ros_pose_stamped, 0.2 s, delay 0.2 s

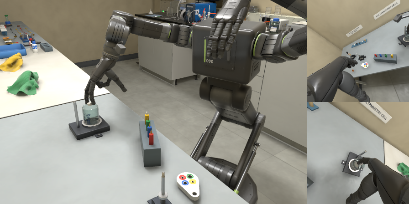R 594 -184 128, -22 15 -96, 80 -53 -27, 96, tips 16 -12 123, 30 108 121, 4 129 121, -8 25 73, -31 56 82. L 478 178 327, 0 0 -100, -100 0 0, 96, tips 15 12 123, 21 -106 124, 4 -106 125, -13 -107 122, -28 -104 102. Base. Camera 1171 484 504, -71 -57 -42, -62 78 -1
right_pose: {position: {x: 0.5944, y: -0.1845, z: 0.1278}, orientation: {x: -0.874, y: -0.467, z: 0.061, w: 0.120}}
right_gripper: {position: 0.0960}
right_thumb: {thumb_x: 0.0155, thumb_y: -0.0120, thumb_z: 0.1230}
right_index: {index_x: 0.0300, index_y: 0.1077, index_z: 0.1206}
right_middle: {middle_x: 0.0037, middle_y: 0.1295, middle_z: 0.1207}
right_ring: {ring_x: -0.0084, ring_y: 0.0252, ring_z: 0.0735}
right_little: {little_x: -0.0313, little_y: 0.0559, little_z: 0.0823}
left_pose: {position: {x: 0.4779, y: 0.1778, z: 0.3273}, orientation: {x: 0.707, y: -0.707, z: -0.001, w: 0.001}}
left_gripper: {position: 0.0960}
left_thumb: {thumb_x: 0.0151, thumb_y: 0.0120, thumb_z: 0.1231}
left_index: {index_x: 0.0211, index_y: -0.1056, index_z: 0.1242}
left_middle: {middle_x: 0.0040, middle_y: -0.1062, middle_z: 0.1253}
left_ring: {ring_x: -0.0125, ring_y: -0.1069, ring_z: 0.1215}
left_little: {little_x: -0.0281, little_y: -0.1044, little_z: 0.1022}
base: {forward: 0.0000, left: 0.0000, turn_left: 0.000}

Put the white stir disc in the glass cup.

right_pose: {position: {x: 0.5942, y: -0.1849, z: 0.1240}, orientation: {x: -0.876, y: -0.464, z: 0.058, w: 0.120}}
right_thumb: {thumb_x: 0.0159, thumb_y: -0.0121, thumb_z: 0.1228}
right_index: {index_x: 0.0293, index_y: 0.1086, index_z: 0.1195}
right_middle: {middle_x: 0.0048, middle_y: 0.1273, middle_z: 0.1216}
right_ring: {ring_x: -0.0086, ring_y: 0.0264, ring_z: 0.0721}
right_little: {little_x: -0.0339, little_y: 0.0540, little_z: 0.0801}
left_pose: {position: {x: 0.4774, y: 0.1778, z: 0.3275}, orientation: {x: 0.707, y: -0.707, z: 0.000, w: 0.001}}
